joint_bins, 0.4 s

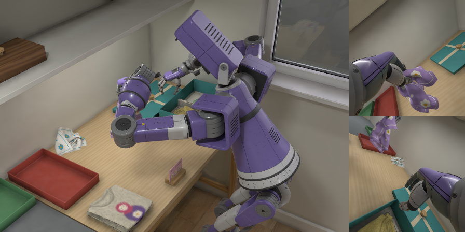R joints 129 79 -112 120 80 -32 9, 492 -235 191, 16 12 -98, 79 58 20, 48, tips 15 15 124, 21 78 125, 4 78 126, -12 79 121. L joints 109 40 -68 119 51 -83 60, 538 56 303, 19 -5 -98, -95 25 -20, 0, tips 16 -39 125, 22 -52 126, 8 -49 126, -13 -47 122. Torso joints 423. Base. Camera -444 1368 1281, 41 -73 -55, -87 -49 0

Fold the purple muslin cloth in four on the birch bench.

126 125 129 128 133 131 120 128 128 128 128 128 128 128 128 128 128 128 128 128 128 128 128 128 128 128 128 0 128 128 128 128 128 128 128 128 128 128 128 128 128 128 128 128
